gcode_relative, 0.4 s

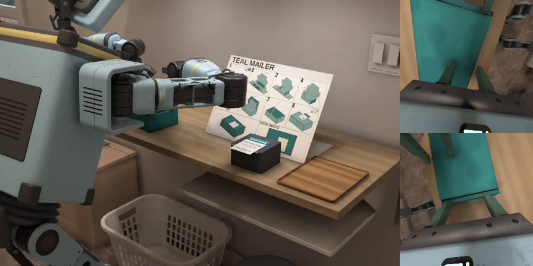R 497 -34 75, 12 52 -85, 97 -23 0, 76. L 486 88 87, -3 0 -100, -98 21 3, 47. Base. Camera -896 -1200 738, 75 54 -38, 58 -82 -2

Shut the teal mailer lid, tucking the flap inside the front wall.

T1 G91 G1 X0.0 Y0.0 Z0.0 A0.0 B0.0 C0.0 S76.6
T2 G91 G1 X0.0 Y0.0 Z-7.0 A0.0 B0.0 C0.0 S47.3
